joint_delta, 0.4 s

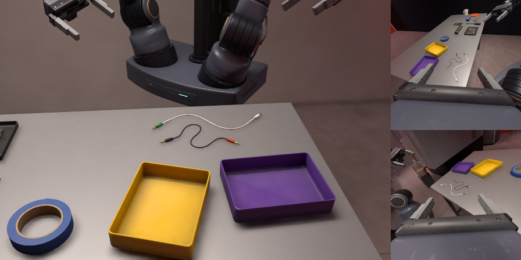R joints -9 16 -7 100 53 71 85, 438 -42 223, 2 92 -38, 97 -11 -22, 110. L joints 19 -40 -45 106 28 90 72, 168 409 275, 80 -42 -42, -54 -82 -21, 110. Torso joints 424. Camera 1124 700 571, -70 -43 -57, -53 85 1

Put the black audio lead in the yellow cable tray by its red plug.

R500499500500500500501500 L509503509518512469503460
